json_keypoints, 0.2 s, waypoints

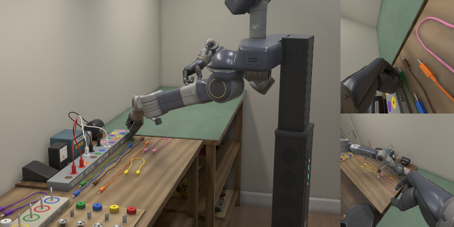R 424 -357 240, -29 50 -82, 87 50 0, 14, tips 15 26 124, 15 66 125, 7 44 74, -10 40 66, -21 39 59. L 652 -160 20, 49 9 -87, -18 98 0, 0, tips 15 -35 125, 16 -58 126, 6 -43 74, -10 -40 66, -21 -39 60. Base. Camera -442 1829 681, 40 -89 -24, -91 -41 0
{"right": {"points": [458.7, -416.8, 338.3, 409.6, -365.2, 240.2, 438.7, -348.3, 240.3], "thumb": [15.3, 26.3, 124.1], "index": [15.5, 66.4, 125.4], "middle": [6.5, 43.5, 74.1], "ring": [-9.9, 40.1, 65.9], "little": [-21.3, 38.8, 59.2]}, "left": {"points": [593.4, -170.3, 124.2, 650.3, -149.8, 20.1, 653.9, -169.8, 20.1], "thumb": [15.2, -35.4, 124.6], "index": [15.8, -57.9, 125.8], "middle": [6.4, -43.5, 74.0], "ring": [-9.8, -40.4, 66.0], "little": [-21.4, -39.2, 59.5]}, "base": [0.0, 0.0, 0.000]}

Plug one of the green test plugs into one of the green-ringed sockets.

{"right": {"points": [458.6, -417.2, 338.1, 409.2, -365.6, 240.2, 439.0, -348.3, 240.3], "thumb": [15.2, 26.3, 124.0], "index": [15.1, 67.1, 125.7], "middle": [6.5, 43.6, 74.1], "ring": [-9.9, 40.2, 66.4], "little": [-20.5, 39.1, 59.4]}, "left": {"points": [589.3, -171.1, 119.1, 646.3, -150.7, 15.0, 649.8, -170.4, 15.0], "thumb": [15.3, -35.1, 124.7], "index": [15.5, -58.0, 125.8], "middle": [6.4, -43.5, 74.1], "ring": [-9.8, -40.4, 66.1], "little": [-21.2, -39.2, 59.6]}, "base": [0.0, -0.2, 0.000]}
